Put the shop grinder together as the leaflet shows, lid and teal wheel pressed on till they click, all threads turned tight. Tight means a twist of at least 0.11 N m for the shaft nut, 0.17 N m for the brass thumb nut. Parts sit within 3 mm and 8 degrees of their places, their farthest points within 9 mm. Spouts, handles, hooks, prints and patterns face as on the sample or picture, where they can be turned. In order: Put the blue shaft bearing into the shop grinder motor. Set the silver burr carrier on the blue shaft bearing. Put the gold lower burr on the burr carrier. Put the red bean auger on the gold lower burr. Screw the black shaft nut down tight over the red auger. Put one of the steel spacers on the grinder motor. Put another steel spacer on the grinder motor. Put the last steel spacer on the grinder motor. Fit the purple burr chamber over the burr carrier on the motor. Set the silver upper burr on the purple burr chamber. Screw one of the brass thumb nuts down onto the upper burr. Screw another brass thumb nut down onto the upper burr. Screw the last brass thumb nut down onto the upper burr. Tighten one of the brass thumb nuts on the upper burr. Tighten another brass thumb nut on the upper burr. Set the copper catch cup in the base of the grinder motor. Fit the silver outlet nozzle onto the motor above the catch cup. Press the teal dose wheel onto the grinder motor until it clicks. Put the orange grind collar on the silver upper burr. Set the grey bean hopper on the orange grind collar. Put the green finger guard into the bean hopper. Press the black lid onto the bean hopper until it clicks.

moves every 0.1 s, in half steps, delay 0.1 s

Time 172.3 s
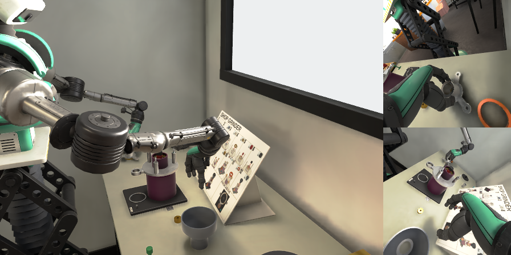C520 R501621457499600499463500593064t515507624i524586626m506586625r490540566l479539559e456554380 L419651586500600499546500589036t515479624i524427625m506428625r490460563l479461557e367572572

Lm500511497r500500497l500500498
L498496499
L500480497r500499497l500499498
L504460493502498501500
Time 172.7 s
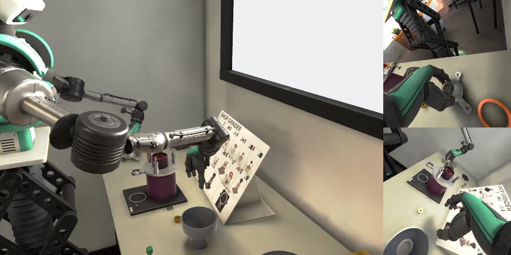C520 R501621457499600499463500593064t515507624i524586626m506586625r490540566l479539559e456554380 L419651586500600499546500589036t515479624i524428625m506428625r491460559l479461554e367572572

L514442478500492500500e477480517
L522432459500484500500r499499498l500499498
L535430438500476500500
L544432422500472500500
